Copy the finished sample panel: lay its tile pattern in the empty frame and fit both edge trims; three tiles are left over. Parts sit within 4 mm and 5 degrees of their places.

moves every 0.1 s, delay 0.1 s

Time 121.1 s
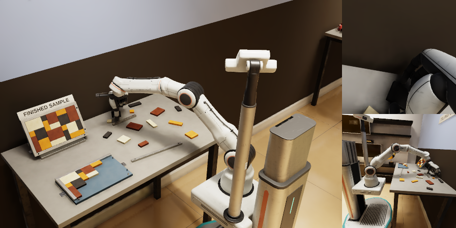C531 R427786714499600505477495597033t522528663i522604661m509562600r486557588l470556580e529706628

Rt500499500m500500503r499500503l500500502
Rt499499500m500500502l500500502
Rt502499501r500500502
Rt502499500l501499501
Rl501499501
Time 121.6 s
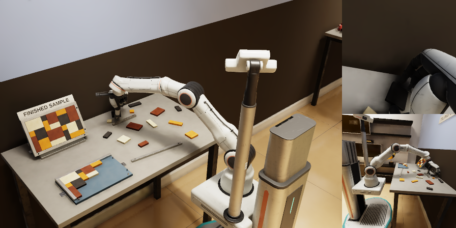C531 R427785714499600504477495597037t519526666i521607667m509562605r486557593l469556583e529706628

Rt501502495i501497495
R501503500t502505491i502495491
R501508500t502505491i502496491
R502510500t501504494i501496495
R502507500t500503497i500495498
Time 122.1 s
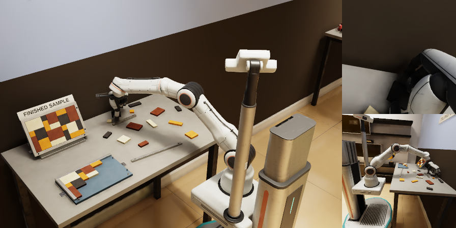C531 R427787714499600504477495597029t523531656i523602657m509562605r486557594l470555584e529706628

Rt500500502i499500500
R501502500t499502503i500497499m500500499r500500499l500500499
Rt500507501i501493498m500500495r500500496l501500496
Rt501510499i502490497l501501496
Rt501510499m500500495r500500496l501501496
